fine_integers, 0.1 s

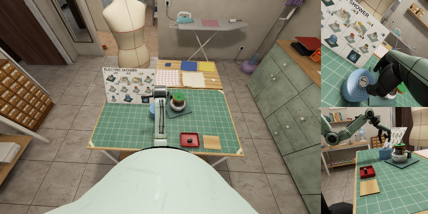R 665 45 1031, -1 0 -100, 100 -1 -1, 32, tips 20 20 149, 20 90 150, 8 52 88, -13 49 79. Camera 103 4 1750, 58 3 -81, 5 -100 0
66483,4480,103056,-22243,-22104,41,3204,1966,2012,14869,2012,9016,14989,810,5235,8826,-1338,4852,7863

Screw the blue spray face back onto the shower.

66035,5563,101146,-22814,-21513,40,3263,1966,1912,14869,1912,9216,14989,808,5317,8936,-1420,4851,7968
